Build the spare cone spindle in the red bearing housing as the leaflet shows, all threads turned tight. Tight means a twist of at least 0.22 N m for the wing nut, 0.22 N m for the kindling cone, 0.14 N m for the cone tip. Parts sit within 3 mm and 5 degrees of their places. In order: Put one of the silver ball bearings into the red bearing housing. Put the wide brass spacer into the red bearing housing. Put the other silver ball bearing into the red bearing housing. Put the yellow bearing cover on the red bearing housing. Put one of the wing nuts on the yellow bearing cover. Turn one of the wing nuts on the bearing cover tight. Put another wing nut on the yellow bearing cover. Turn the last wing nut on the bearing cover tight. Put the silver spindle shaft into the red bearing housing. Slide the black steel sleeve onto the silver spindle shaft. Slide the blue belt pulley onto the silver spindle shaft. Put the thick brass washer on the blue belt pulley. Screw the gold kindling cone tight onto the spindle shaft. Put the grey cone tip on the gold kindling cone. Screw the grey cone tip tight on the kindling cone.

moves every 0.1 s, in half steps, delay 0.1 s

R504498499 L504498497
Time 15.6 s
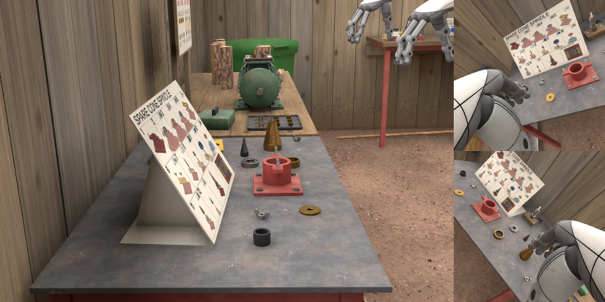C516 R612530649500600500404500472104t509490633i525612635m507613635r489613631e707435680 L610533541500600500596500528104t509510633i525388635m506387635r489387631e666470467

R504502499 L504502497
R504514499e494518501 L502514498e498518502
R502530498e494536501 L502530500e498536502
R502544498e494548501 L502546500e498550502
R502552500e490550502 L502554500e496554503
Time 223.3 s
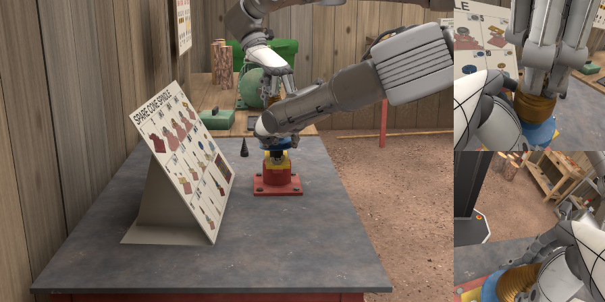C516 R532562566499600499569500427044t513519634i526580636m508580635r489544566e577493637 L533584565526570567591505460043t512487633i527405635m507451567r489453560e571523445

R504498499504382499500t500503500 Lt492451484i494557482
R504500499504388501500e471490399 Lt492451484
R502500502506424501500t501503500 Lt492451484
R503498504506466501500t501504500e494486462 Lt493451484i493556483
Lt492451484i492555484
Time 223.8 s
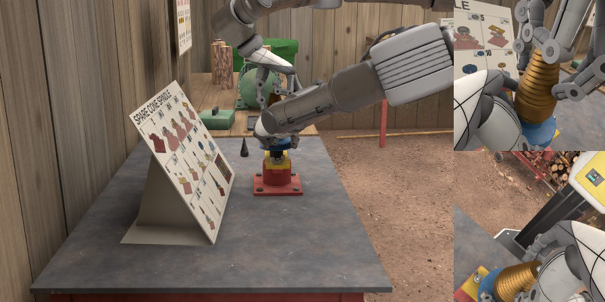C516 R532562566500600499599500513043t514520634i526579636m507580635r489543570e570493615 L533585565526570567591505460042t513487633i529405635m507451567r489453560e571523445

R503498504t501504500 Lt492451484i493556483
Lt493451484
R502498502500500500500 Lt492451484i492555484
Re501530504 Lt493451484i494556483
R502500502t501504499e499552506 Lt492451484
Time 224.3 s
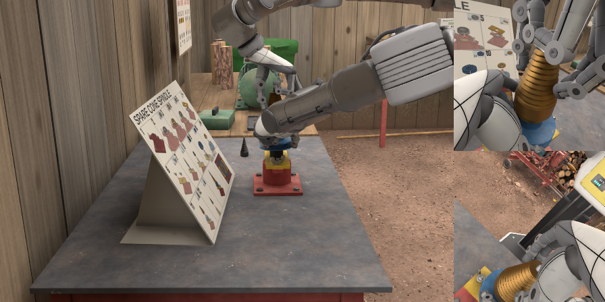C516 R532562566500600500599500514043t514521634i526579636m507580635r489543570e570492614 L533584565526570567591505459043t513487633i527405635m507451567r489453560e571523445

Re499558506 Lt493451484
Rt501503500i500497500m500498500r500500501e500556500 Lt493451484i496558482
R504498501500502500500t500501500i500494500m500495500 Lt493451484
R504498501500506500500i500494500m500495500e500504498 Lt492451484
R502500502500510500500t500501500i500494500m500495500 Lt492451484
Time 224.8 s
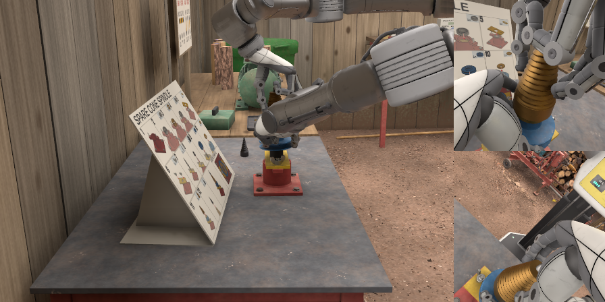C516 R532562566500600500599500514041t514520634i526577636m507578635r489543571e570504616 L533584565526570567591506459043t513487633i525404635m507451567r489453560e571523445

R502500502502514500500i500494500m500495500 Lt493451484
R502500502500530500500i500499500m500495500 Lt493451484
R502498502500550500500m500495500 Lt493451484
R503500504500580500500m500495500 Lt492451484
R502500502500606502500t501510499i499494499m500497499e526498583 Lt492451484i497559481
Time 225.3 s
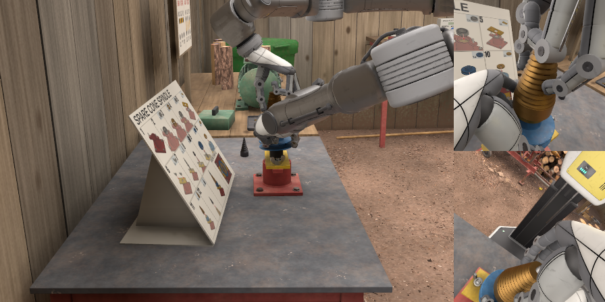C516 R532562566500600500600500492037t513519635i526573636m507571636r489543571e571503620 L533584565526570567591506459043t513487633i525404635m507451567r489453560e571523445

R502500502498622502500t502522495i499488497m500492496r500500498 Lt492451484i497558482
R503498504498626500500t503534491i498484495m499487494r500500497e547490612 Lt493451484
R503498504498626500500t504536490i498483495m499485494r500500497 Lt492451484i496557483
R503498504498624500500t504535490m499484493r500500497 Lt493451484
R505498503498616500500t503535490r500500497e554462580 Lt492451484
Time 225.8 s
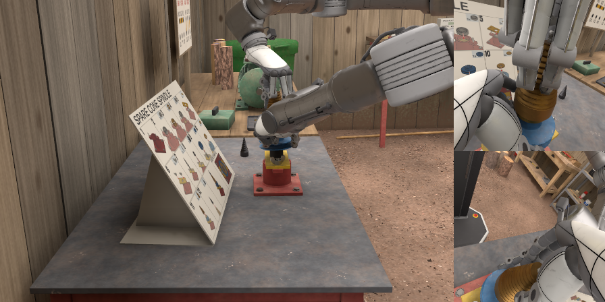C516 R531562566500600502546502411034t514520634i526571636m506571635r489543568e580500644 L533584565526570567591505459043t513487633i526405635m507451567r489453560e571523445

R505500503498604502500t503534490i497482494r500500497 Lt492451484i494556483
R507500503498596502500t503534490r500500497 Lt492451484i494556483
R509500503498590500500t503533490r500501497e528482532 Lt492451484i493555484
R508500501498588500500t503533490r500501497e518516523 Lt492451484
R508500499500592500500t503533491m500483493e506546513 Lt492451484
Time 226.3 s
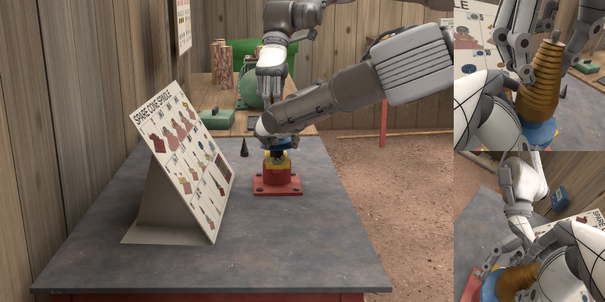C516 R531562566501600501452501412034t514521634i526571636m506572636r489544563e591492660 L533585565526570566591504459042t513487633i531406635m507451567r489453560e571523445

R508500499500602502500t503533491r500501498e493566497 Lt493451484i490554484
R508500497500612502500t503533491e475552472 Lt492451484
R508500497500620500500t503533490m499482492r500501499 Lt492450484i490555483
R507500495500624500500t503532491r499502499 Lt493450484i493556482
R507500493500624500500t503532491e438524407 Lt492450484
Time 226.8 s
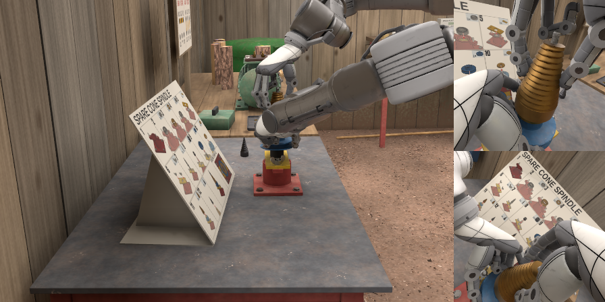C516 R531562567501600500403501478034t514522634i526572636m507572636r489545561e588502656 L533585565526570567591505459043t512487633i528406635m507451567r489453560e571522445

R507500493502624500500t503532491e438512395 Lt492450484
R507500493502624498500t503531491e439462384 Lt493450484e501510504
R507500493502624498500t503531491e447408377 Lt493450484i495557482
R507500495504624497500t503531491i497479494e461376373 Lt492449484
R505498495504606499500t503531491i497479493e477392386 Lt493450484
